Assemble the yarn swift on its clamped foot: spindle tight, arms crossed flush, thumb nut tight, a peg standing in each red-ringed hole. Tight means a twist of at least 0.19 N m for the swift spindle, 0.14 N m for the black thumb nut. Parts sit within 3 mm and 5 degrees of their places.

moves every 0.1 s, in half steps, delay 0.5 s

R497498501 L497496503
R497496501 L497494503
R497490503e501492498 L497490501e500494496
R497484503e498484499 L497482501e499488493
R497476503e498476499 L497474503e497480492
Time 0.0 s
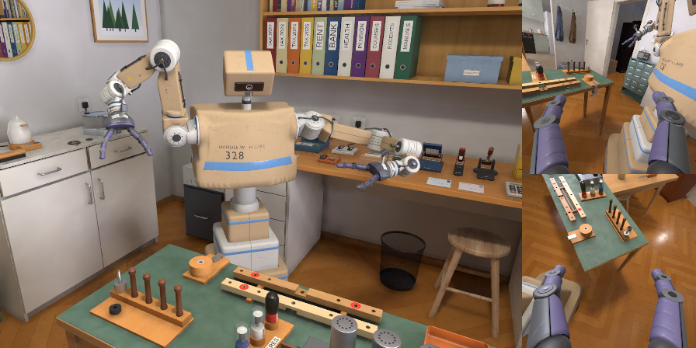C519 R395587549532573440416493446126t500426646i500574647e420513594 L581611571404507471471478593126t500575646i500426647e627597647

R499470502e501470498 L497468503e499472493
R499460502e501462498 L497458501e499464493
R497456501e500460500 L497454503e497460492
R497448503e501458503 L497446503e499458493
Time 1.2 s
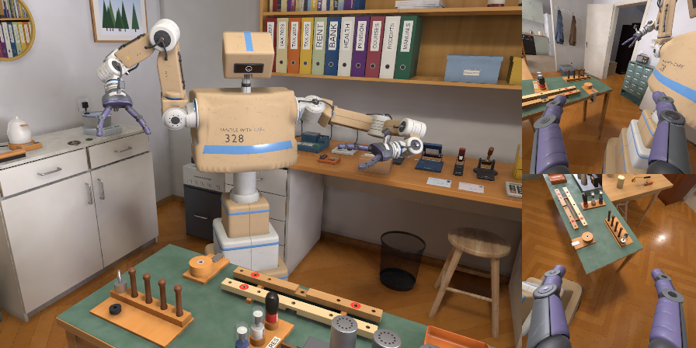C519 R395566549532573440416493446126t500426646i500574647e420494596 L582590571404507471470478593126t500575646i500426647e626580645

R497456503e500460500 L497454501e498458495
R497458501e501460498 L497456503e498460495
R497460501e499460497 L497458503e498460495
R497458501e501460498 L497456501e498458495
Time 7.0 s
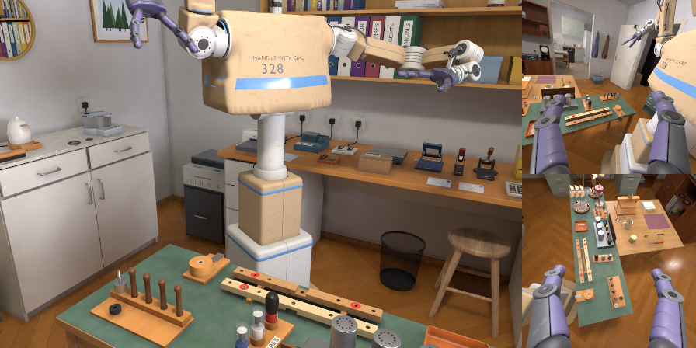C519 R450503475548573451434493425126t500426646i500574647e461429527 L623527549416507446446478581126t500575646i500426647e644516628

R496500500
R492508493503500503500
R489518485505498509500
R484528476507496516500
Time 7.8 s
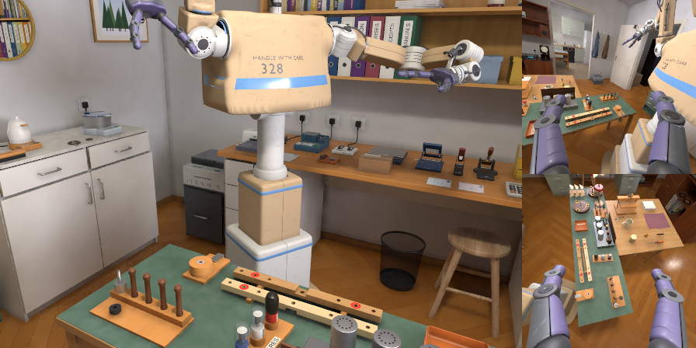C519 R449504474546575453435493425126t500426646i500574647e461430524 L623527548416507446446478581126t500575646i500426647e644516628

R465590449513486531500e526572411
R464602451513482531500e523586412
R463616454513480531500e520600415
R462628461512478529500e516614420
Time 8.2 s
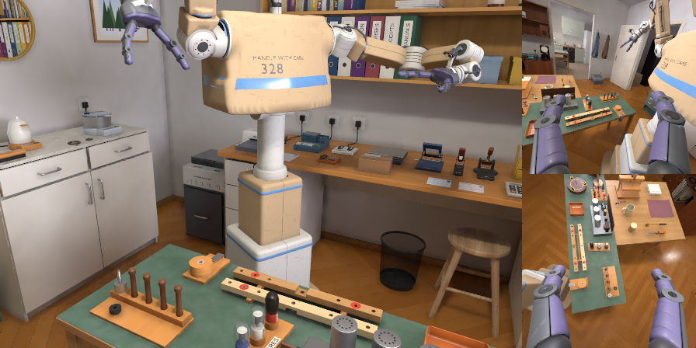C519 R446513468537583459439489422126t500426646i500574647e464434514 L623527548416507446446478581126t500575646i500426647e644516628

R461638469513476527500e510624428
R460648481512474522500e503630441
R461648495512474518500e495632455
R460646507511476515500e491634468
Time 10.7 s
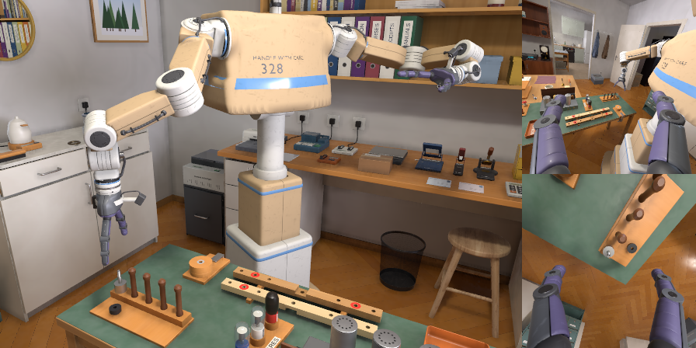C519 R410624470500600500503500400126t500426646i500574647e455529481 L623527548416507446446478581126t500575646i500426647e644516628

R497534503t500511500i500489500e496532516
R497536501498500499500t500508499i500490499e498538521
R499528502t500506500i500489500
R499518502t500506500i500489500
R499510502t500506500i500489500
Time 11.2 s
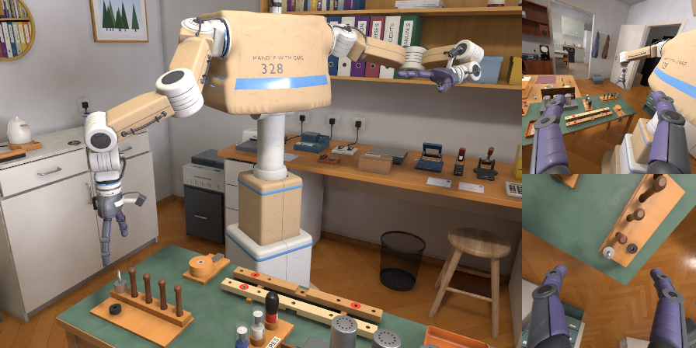C519 R410627470500600501503501400116t500433647i500566647e454530482 L623527548416507446446478581126t500575646i500426647e644516628

Rt500507500i500496500
Rt500507500i500496500
Rt500508500i500497500
Rt500503500i500487499
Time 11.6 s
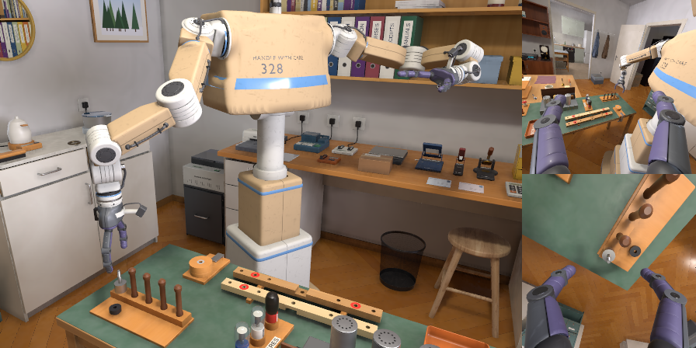C519 R410633470501600500503500400096t500442646i500555647e453535485 L623527548416507446446478581126t500575646i500426647e644516628

R499500502t500499500i500497500
R497514501t500501500i500495500
R497532501t500503500i500495500e492528519
R497552501t500504500i500495500e485536526
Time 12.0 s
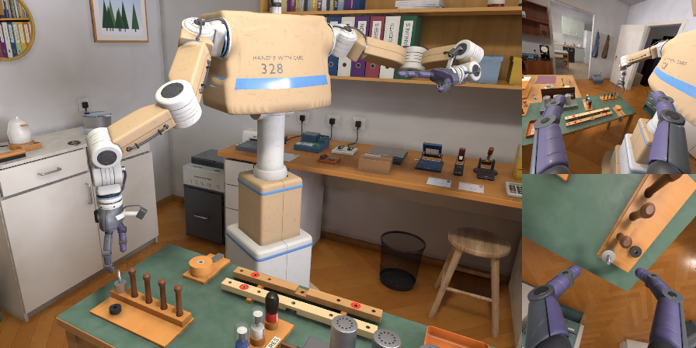C519 R410634470500600500503500400079t500451646i500547647e453536485 L623527548416507446446478581126t500575646i500426647e644516628

R498568504t500504500i500495500e469534528
R497566503t500505500i500495500
R497554501i500495500
R497538501497500501500t500505500i500495500
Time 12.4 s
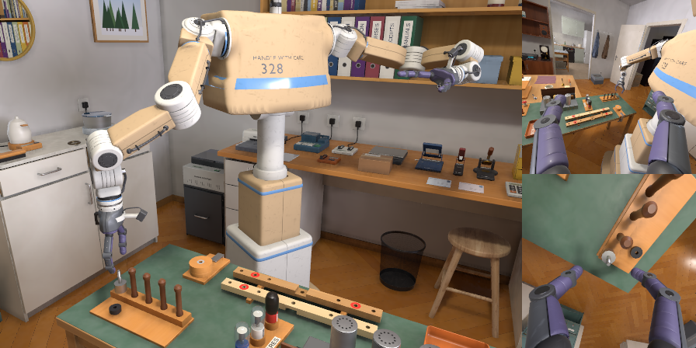C519 R410638470500600500503500400070t500453646i500540647e451539487 L623527548416507446446478581126t500575646i500426647e644516628

R499526502t500505500i500495500
R499512502t500505500i500495500
Rt500505500i500495500
R501498503500500500500t500505500i500495500
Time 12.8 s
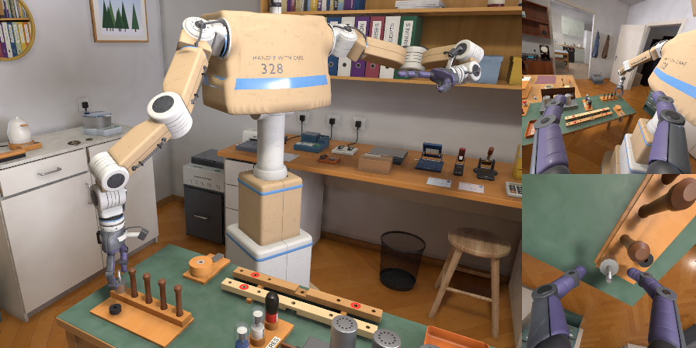C519 R410652470500600500503500400058t500459646i500534647e443546493 L623527548416507446446478581126t500575646i500426647e644516628

Rt500505500i500495500
Rt500505500i500495500
Rt500505500i500495500
Rt500506500i500495500
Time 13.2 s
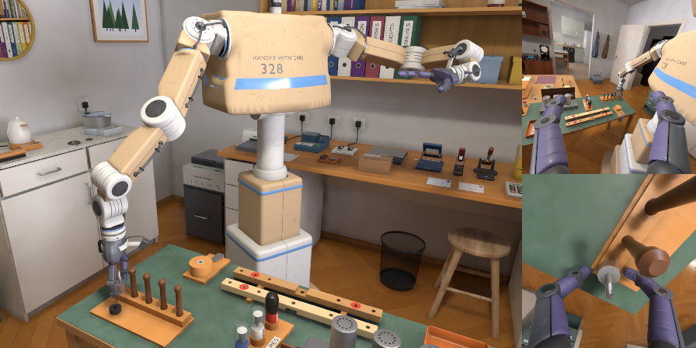C519 R410656470500600500503500400048t500464646i500529647e440548495 L623527548416507446446478581126t500575646i500426647e644516628

Rt500505500i500500499
R499498502t500505500i500500499
Rt500505500
Rt500506500
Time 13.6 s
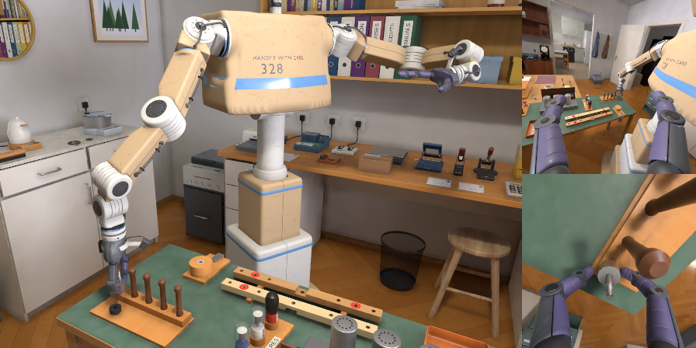C519 R410656470500600500503500400036t500471646i500523647e440548495 L623527548416507446446478581126t500575646i500426647e644516628

R499496502t500509497i500487496
Rt500515493i500474490
Rt500513494i500478492
R499496502t500512495i500480493
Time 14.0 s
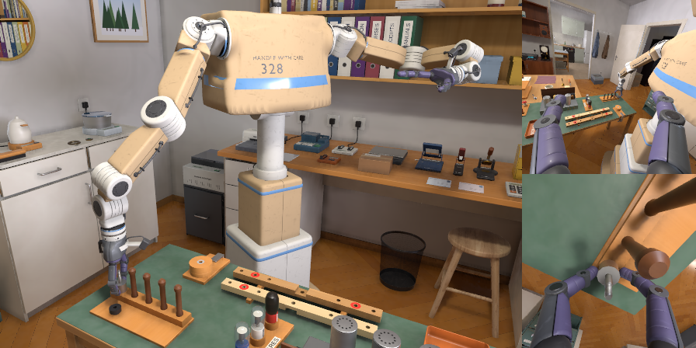C519 R410656470500600500503500400030t500477646i500523646e440548495 L623527548416507446446478581126t500575646i500426647e644516628

R499484502
R499470502
R500452500500494500500t500512496
R503436497500488500500
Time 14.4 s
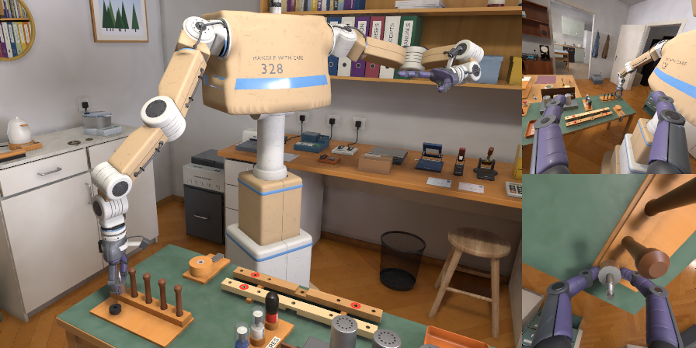C519 R410656470500600500503500400026t500479645i500521646e440548495 L623527548416507446446478581126t500575646i500426647e644516628

R505422487500468500500t500514495i500479492
R507420477500446500500t500517494i500475490
R510438476502438501500t500520492i500472487
R512456477502436501500t500522491i500468485
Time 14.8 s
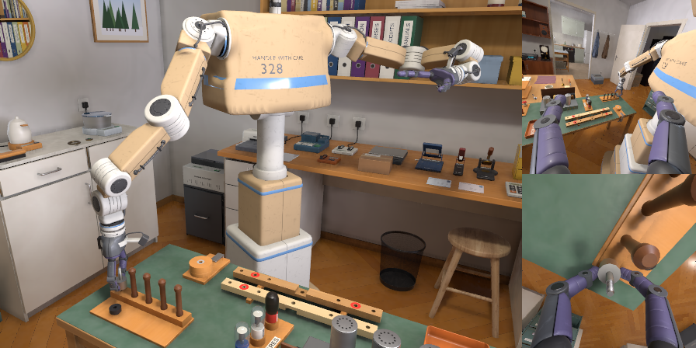C519 R410652470500600500504500400025t500479645i500520646e443546494 L623527548416507446446478581126t500575646i500426647e644516628

R513468473500434500500t500524489i500465482e508508506
R517472470500426500500t500527487i500461479e504536528
R523478475500420500500e497562550
R533486483500418500500e489568565
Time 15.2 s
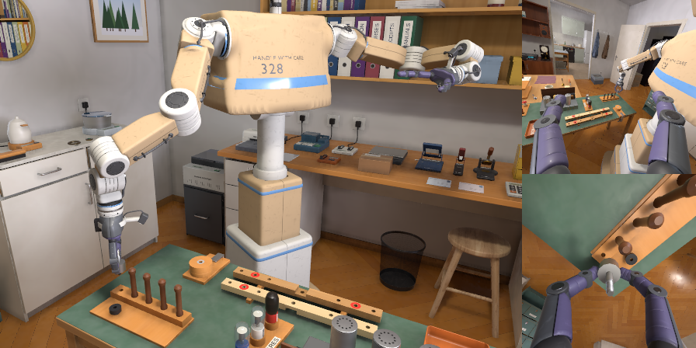C519 R411636466500600499532499405024t500479645i500520646e452542489 L623527548416507446446478581126t500575646i500426647e644516628

R541492491500418500500i500462479e481564572
R553492502501406498500e474568589
R566496518501396498500e472566599
R577500538501392498500e482558607
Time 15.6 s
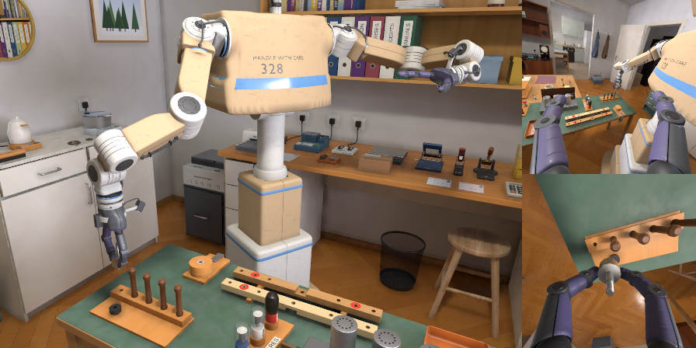C519 R415629459499600499581501441023t500480645i500520646e455548494 L623527548416507446446478581126t500575646i500426647e644516628

R582506553501392498500e493550612
R583512571499392497500e508542622
R579516582499396497500e521530623
R572516592499400497500e525518625
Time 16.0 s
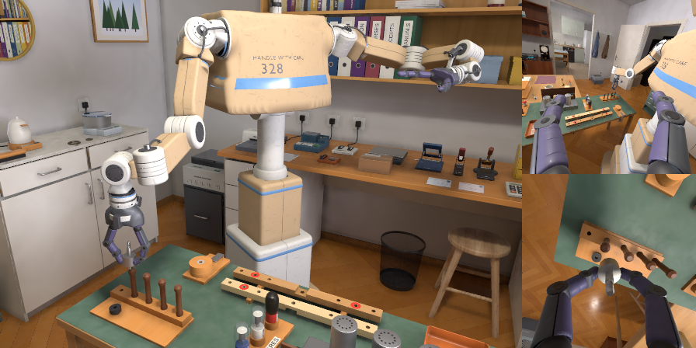C519 R424628458499600500600501495023t500480645i500520646e451559506 L623527548416507446446478581126t500575646i500426647e644516628

R565516596499408497500e526508616
R551516592499420497500e520498603
R540514586499430497500e514490588
R525510564499448497500e507490561
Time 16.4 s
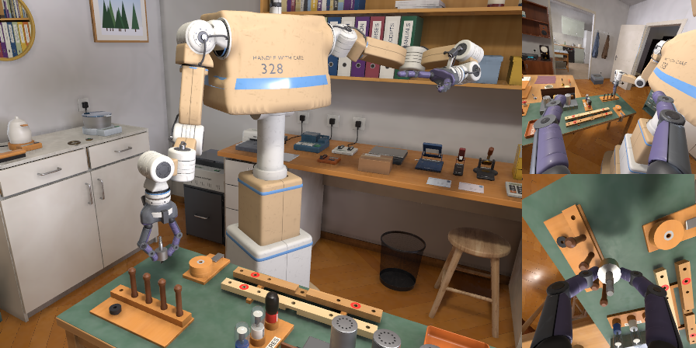C519 R445631473499600500565500576023t500480645i500520646e450571537 L623527548416507446446478581126t500575646i500426647e644516628

R515510547501464498500e502492542
R506516526501480498500e499496519
R501518509e498498504
R497512503e499500497
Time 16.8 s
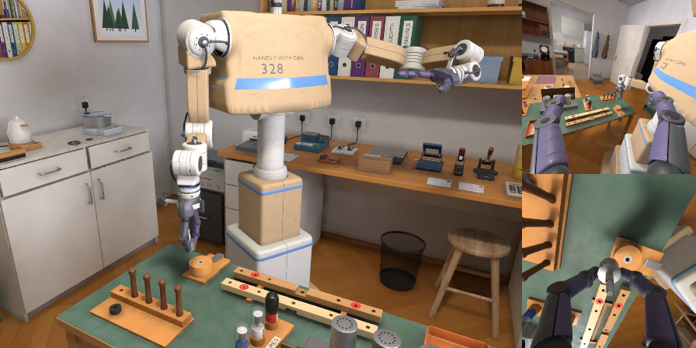C519 R456634490499600500515500599023t500480645i500520646e453571556 L623527548416507446446478581126t500575646i500426647e644516628

Re499502497
R497498501
hold
hold
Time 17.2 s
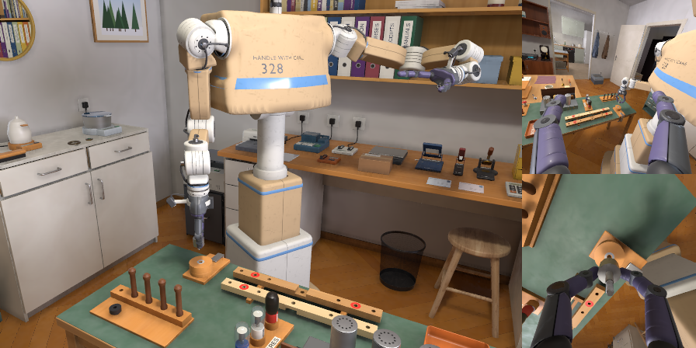C519 R460637499500600500491500600023t500480645i500520646e453570565 L623527548416507446446478581126t500575646i500426647e644516627

hold
R496498498
hold
R496498498
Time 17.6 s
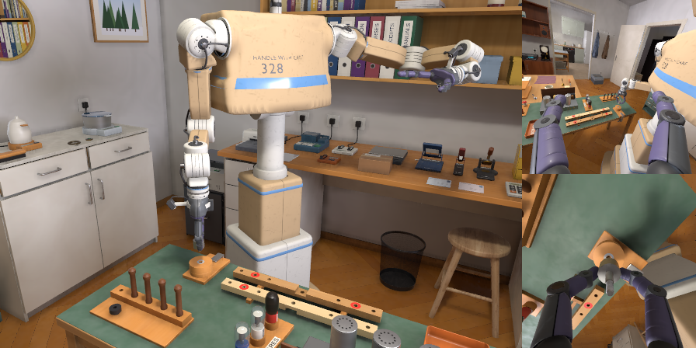C519 R460639499500600500492500600023t500480645i500520646e453569566 L623527548416507446446478581126t500575646i500426647e644516627

hold
hold
R497498501
R499500502
R501502503
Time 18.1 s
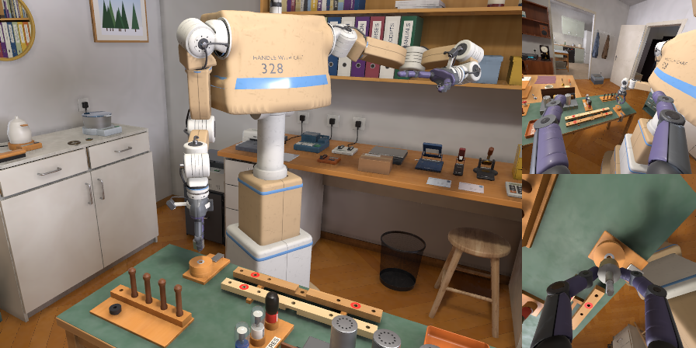C519 R460639499500600500492500600023t500480645i500520646e453569565 L623527548416507446446478581126t500575646i500426647e644516627

R501504503
R501504503
R500506500
R498508499
R497508501
R497508501
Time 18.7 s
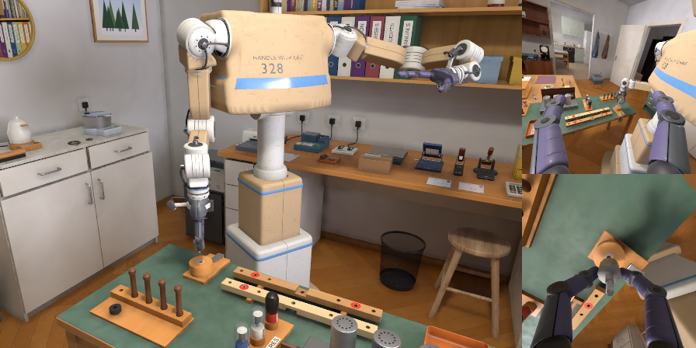C519 R460639499500600500492500600023t500480645i500520646e453569565 L623527548416507446446478581126t500575646i500426647e644516627

R497508501e487502490
R497508501e485502489
R497508501
R497508501
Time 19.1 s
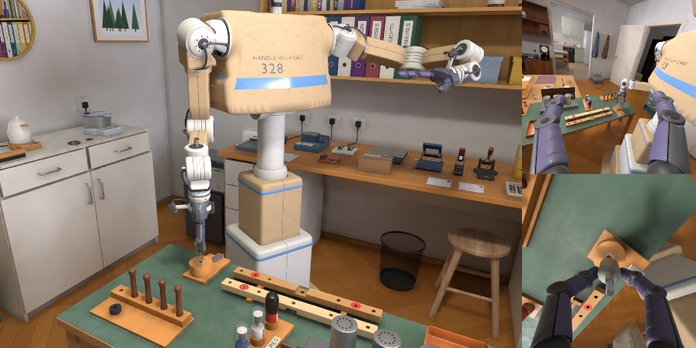C519 R461641499500600500492500600023t500480645i500520646e452570565 L623527548416507446446478581126t500575646i500426647e644516627

R498506499
R497508501
R497508501
R497508501e484502491
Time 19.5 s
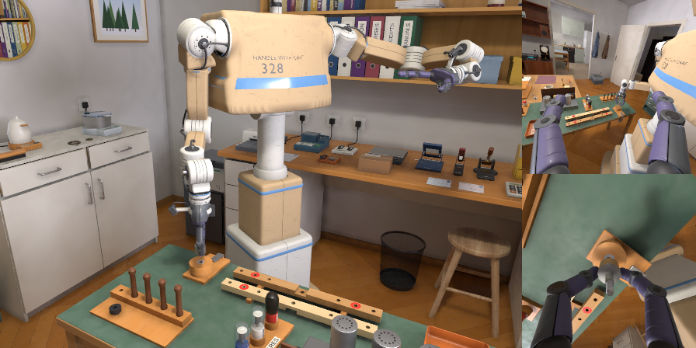C519 R461643499500600500492500600023t500480645i500520646e450570563 L623527548416507446446478581126t500575646i500426647e644516627

R498508499
R496508500
R498506499
R497506501
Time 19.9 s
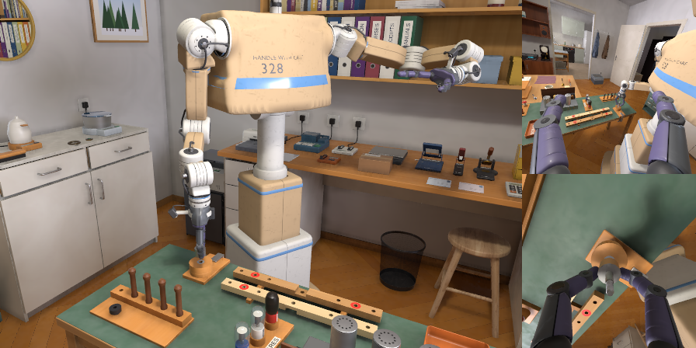C519 R461645499500600500492500600023t500480645i500520646e449570563 L623527548416507446446478581126t500575646i500426647e644516627

R497508501
R497510501e485500489
Re487500490
R497498501
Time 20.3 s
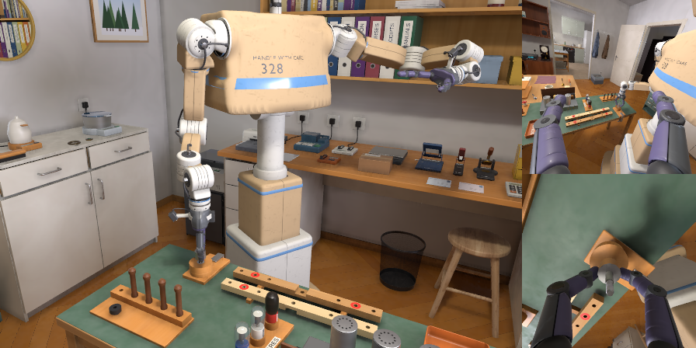C519 R461648499500600500492500600023t500480645i500520646e447570561 L623527548416507446446478581126t500575646i500426647e644516627

hold
hold
hold
hold
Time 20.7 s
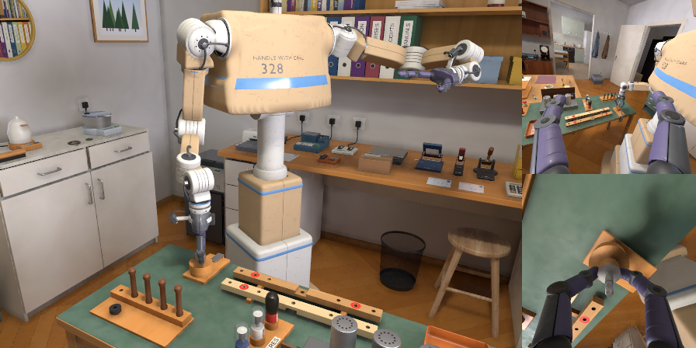C519 R461650499500600500492500600023t500480645i500520645e445570560 L623527548416507446446478581126t500575646i500426647e644516627

hold
R498498499498522499500
R498498499498548499500
R496498498498574499500e523500512
R496498498500594500500
R496498498500602500500
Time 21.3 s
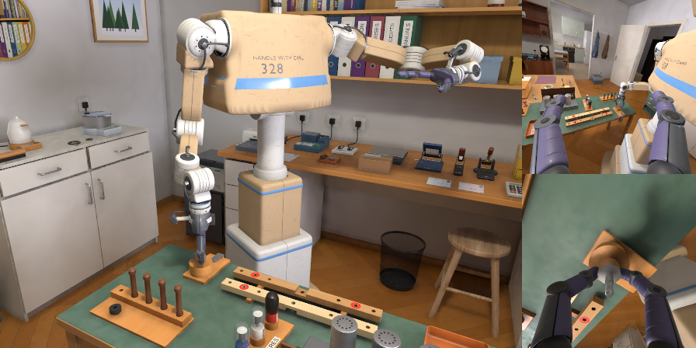C519 R461650499500600500492500600023t500480645i500520645e445570560 L623527548416507446446478581126t500575646i500426647e644516627

R494498498500602500500
R494498500500602500500
R496498500499600502500
R496498500499600502500e527500498
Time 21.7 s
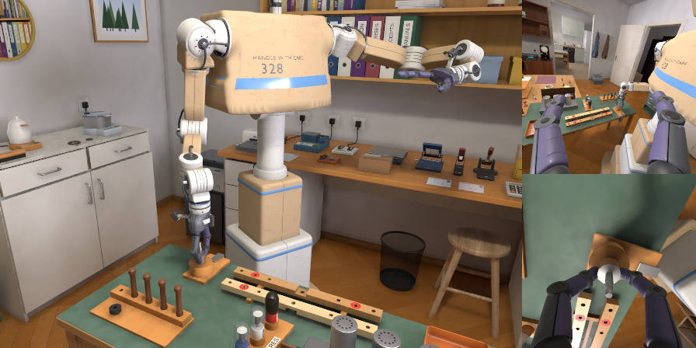C519 R461650498500600500533500595023t500480645i500520645e447570561 L623527548416507446446478581126t500575646i500426647e644516627

R495498502500596500500
R497498503500558500500
R497498501499520502500t500526488i500461478
hold
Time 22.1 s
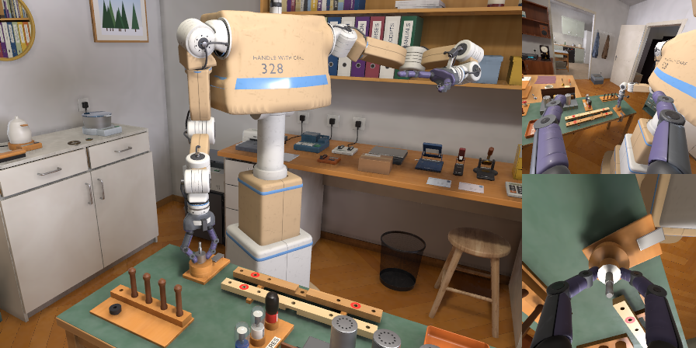C519 R460650498500600500589500546023t500480645i500520645e453570562 L623527548416507446446478581126t500575646i500426647e644516627

R497498501500498500500
hold
hold
R499500502500498500500t500520492i500470485
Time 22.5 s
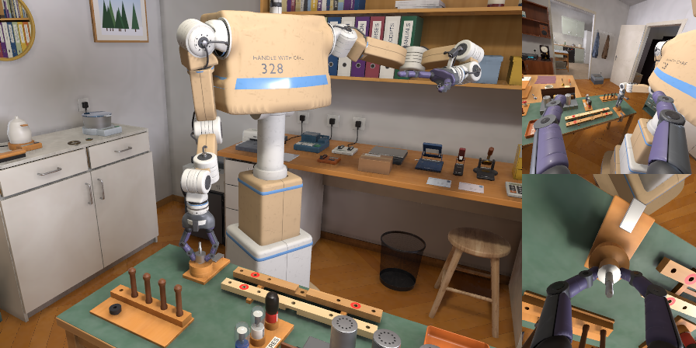C519 R460650498500600500600500492023t500480645i500520645e459570562 L623527548416507446446478581126t500575646i500426647e644516628

R499500502500488500500t500507498i500489497
R499498502500452500500t500499500i500501500
R499500502500414500500t500497500i500503500
R499500502500394500500t500497500i500504500
R501500503500390500500
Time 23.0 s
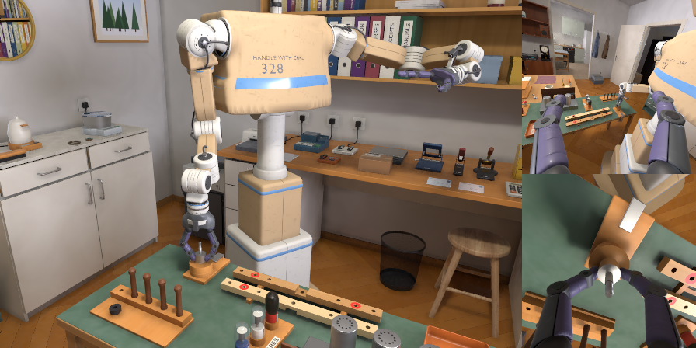C519 R460650498500600500600500492023t500480645i500520645e459570562 L623527548416507446446478581126t500575646i500426647e644516628

R502498501500390500500
R499498502500392500500t500499500i500501500
R498498504501392498500t500499500i500502500e481500494
R500498504501394498500t500498500
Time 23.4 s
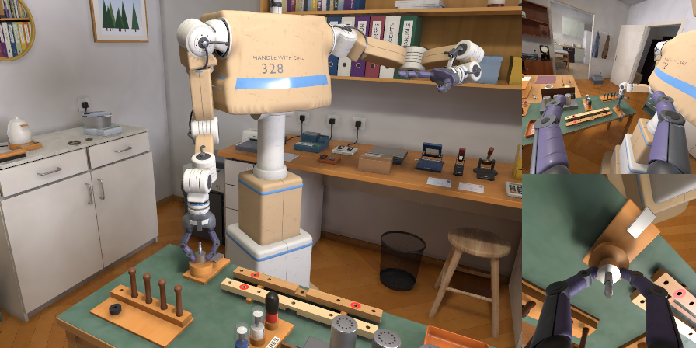C519 R460650498500600500597500525028t500477646i500522646e456570562 L623527548416507446446478581126t500575646i500426647e644516627

R499498502501394498500
R499498502500392500500e448496464
R497498503500394500500e430492445
R494500504501392498500e422484431
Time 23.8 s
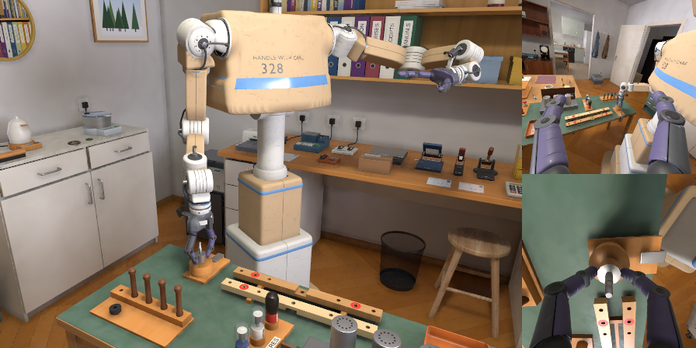C519 R460650498499600500538501593033t500475646i500524646e447570561 L623527548416507446446478581126t500575646i500426647e644516627

R497500503501392498500i500501500e420474415
R497498503503392499500e422464405
R495498502503394499500e434454397
R495498502503392499500e444444388
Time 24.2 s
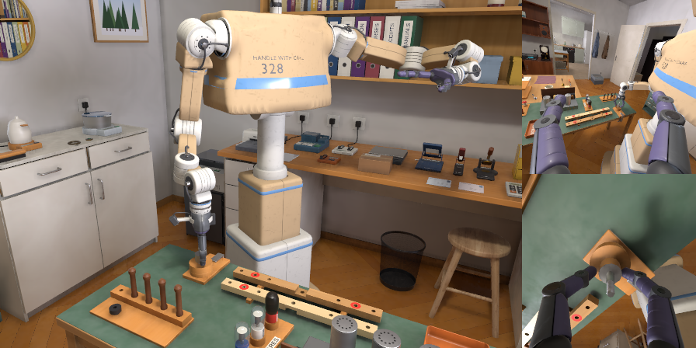C519 R461650499499600499469501595036t500473646i500526646e440570557 L623527548416507446446478581126t500575646i500426647e644516627

R495500502503392499500e461440389
R493500501503402499500e480446405
R494498500501438498500
hold
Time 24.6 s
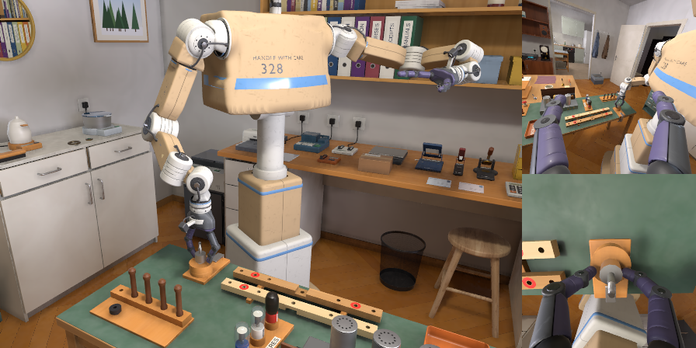C519 R460650499499600499406500534037t500473646i500527646e419562536 L623527548416507446446478581126t500575646i500426647e644516627

R498498504501498498500
hold
R500498500
hold
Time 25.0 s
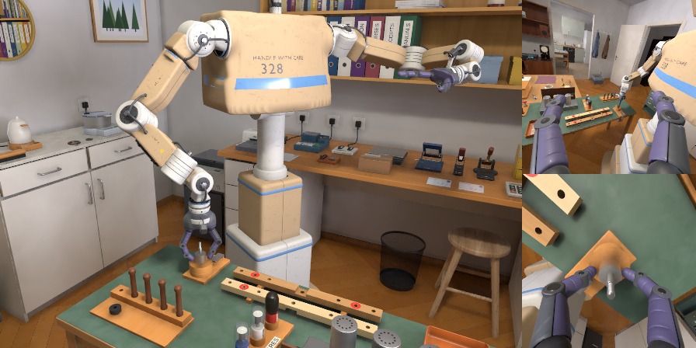C519 R459650500499600499408499461037t500473646i500527646e414551518 L623527548416507446446478581126t500575646i500426647e644516627

R499496497t500504500i500496500e504496491
R500496496500502500500e504494484
R500496496500504500500t500504500e503496486
R498498499500506500500t500504500i500497500e504496491
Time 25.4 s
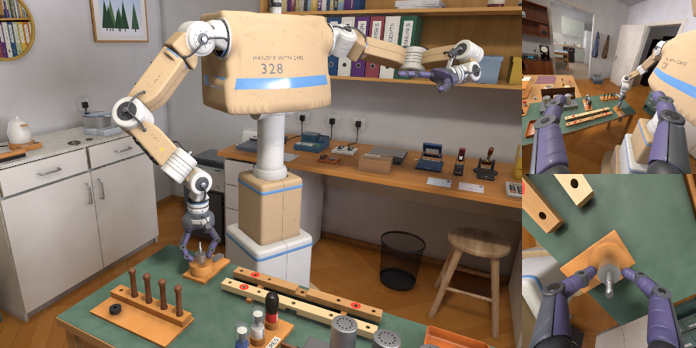C519 R459650500500600499409500458037t500473646i500527646e414551517 L623527548416507446446478581126t500575646i500426647e644516628

R497498501500514500500t500499500i500497501
R497498501500528500500t500499500i500496501
R497498501500554500500
R499498502501588498500t500502500i500499500
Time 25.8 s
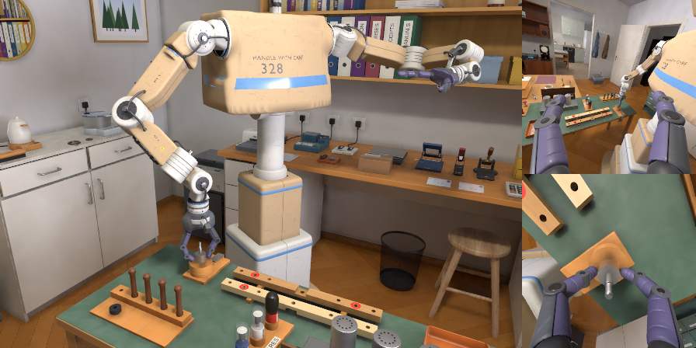C519 R459650499500600499409500459031t500476646i500524646e414550515 L623527548416507446446478581126t500575646i500426647e644516628

R499498502501608498500t500507498i500492497
R499498502498616499500t500512497i500484494e505524535
R499500502500616500500t500513495i500480492
R497498501500614500500
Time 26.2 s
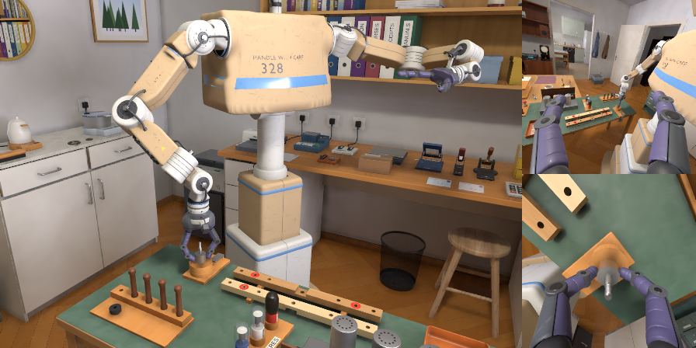C519 R459650499500600499403499474029t500475646i500521647e414551516 L623527548416507446446478581126t500575646i500426647e644516628

R497498501500614500500t500513495i500480492e515526543
R497498501500616500500t500513496
R497498501499616502500
R498498499499614502500e528528548
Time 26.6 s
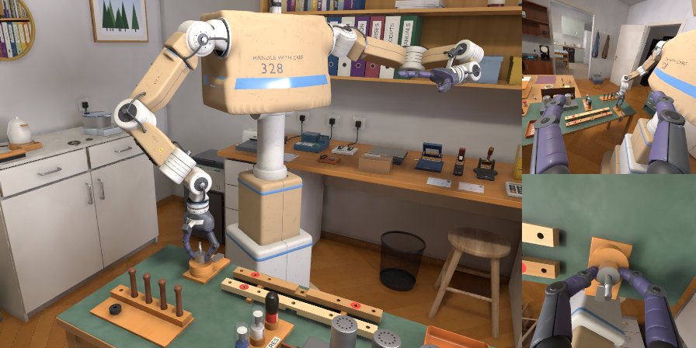C519 R459650499500600500409500542026t500477646i500521647e414553521 L623527548416507446446478581126t500575646i500426647e644516628

R498498499498616499500
R497498501498616499500
R497498501500614500500e545526553
R498498499500614500500
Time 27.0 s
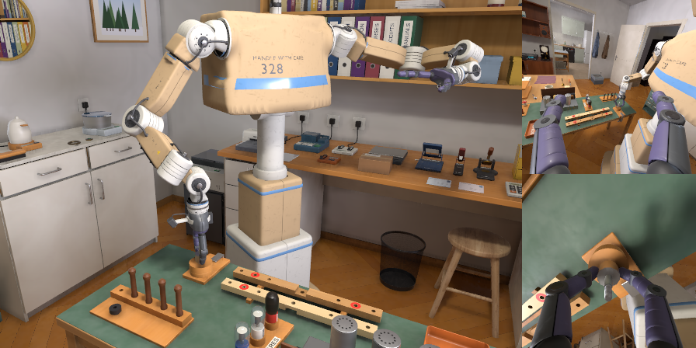C519 R459650499500600500482500598025t500478646i500520646e418560532 L623527548416507446446478581126t500575646i500426647e644516628

R497498501500616500500
R497498501499616502500
R497498501499588502500
R497498501498544499500
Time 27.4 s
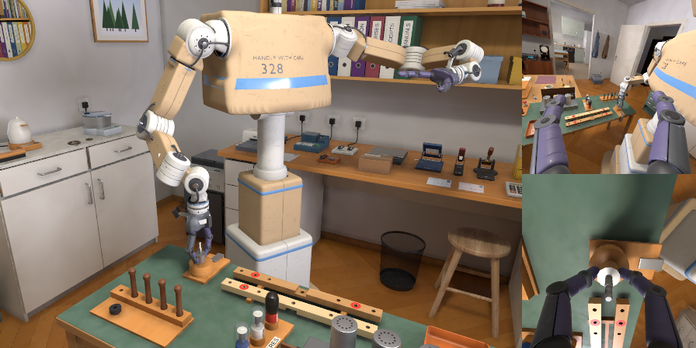C519 R460650499500600500564500577025t500478646i500520646e426566544 L623527548416507446446478581126t500575646i500426647e644516627

R497498501498510499500
hold
hold
R497498501500496500500t500506498i500489497
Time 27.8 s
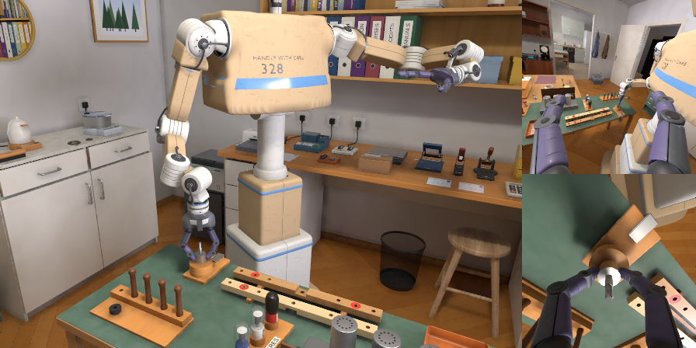C519 R460650499500600500599500513025t500479646i500521646e434569552 L623527548416507446446478581126t500575646i500426647e644516627

R497498501500486500500t500499500i500499500
R497498501500450500500t500498500i500502500e483496482
R498498499500410500500t500496500i500504500
R498498499500392500500t500496500
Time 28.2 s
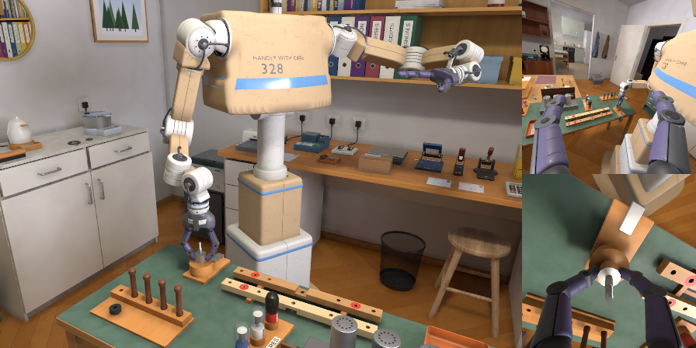C519 R460650499500600500600500492025t500479646i500521646e436569554 L623527548416507446446478581126t500575646i500426647e644516628

R498500499500392500500
R498500499500390500500t500499500i500502500e458480448
R497498501503392499500
R497498501503392499500
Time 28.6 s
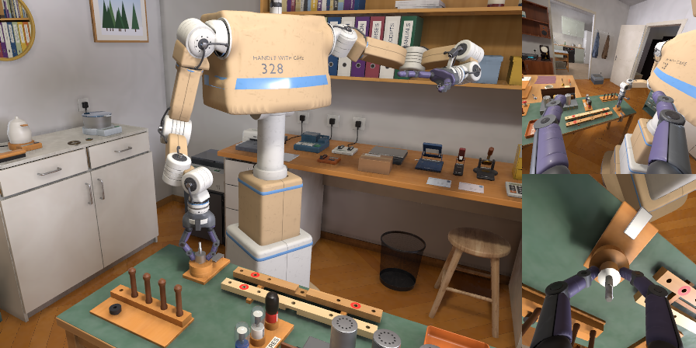C519 R460650499500600500596501527031t500476646i500524647e432568550 L623527548416507446446478581126t500575646i500426647e644516628

R497498501500392500500
R497498501500390500500e476476453
R499498502501394498500
R499498502501392498500
